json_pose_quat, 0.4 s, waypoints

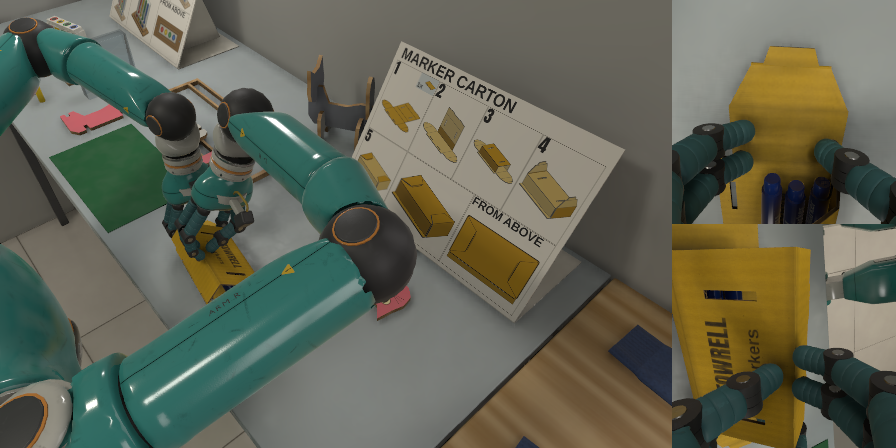R 389 22 98, -37 15 -92, -91 13 38, 5, tips 0 -9 143, 12 14 146, -12 13 145. L 430 118 21, -4 -11 -99, 98 -19 -2, 39, tips 0 29 146, 12 -27 147, -12 -28 147. Base. Camera 158 -535 712, 47 52 -71, 74 -68 -1
{"right": {"position": [0.389, 0.022, 0.098], "rotation": [0.093, 0.635, -0.746, -0.178], "gripper": 0.005, "thumb": [0.000, -0.009, 0.143], "index": [0.012, 0.014, 0.146], "middle": [-0.012, 0.013, 0.145]}, "left": {"position": [0.430, 0.118, 0.021], "rotation": [0.030, 0.769, 0.637, -0.052], "gripper": 0.039, "thumb": [0.000, 0.029, 0.146], "index": [0.012, -0.027, 0.147], "middle": [-0.012, -0.028, 0.147]}, "base": [0.000, 0.000, 0.000]}

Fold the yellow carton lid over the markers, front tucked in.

{"right": {"position": [0.391, 0.022, 0.097], "gripper": 0.033, "thumb": [0.000, -0.030, 0.148], "index": [0.012, 0.020, 0.147], "middle": [-0.012, 0.018, 0.147]}, "left": {"position": [0.430, 0.118, 0.008], "rotation": [0.033, 0.768, 0.637, -0.056], "gripper": 0.046, "thumb": [0.000, 0.033, 0.147], "index": [0.012, -0.032, 0.150]}}
